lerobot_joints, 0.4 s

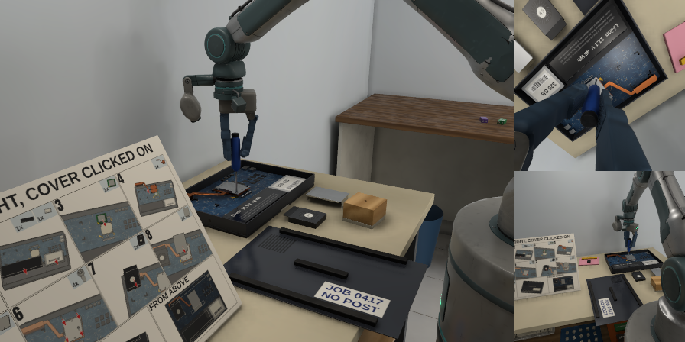R joints 4 45 79 0 57 50, 679 -45 121, -1 1 -100, 82 58 0, 20. Torso joints 161. Base. Camera 65 802 471, 51 -79 -35, -84 -54 -1
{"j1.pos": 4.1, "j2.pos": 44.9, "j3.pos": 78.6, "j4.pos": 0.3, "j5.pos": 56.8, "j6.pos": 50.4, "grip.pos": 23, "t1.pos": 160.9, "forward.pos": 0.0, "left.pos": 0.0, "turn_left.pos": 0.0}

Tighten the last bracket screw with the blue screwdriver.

{"j1.pos": 4.1, "j2.pos": 45.0, "j3.pos": 77.1, "j4.pos": 0.2, "j5.pos": 57.9, "j6.pos": 21.3, "grip.pos": 0, "t1.pos": 161.0, "forward.pos": 0.0, "left.pos": -0.1, "turn_left.pos": 0.0}
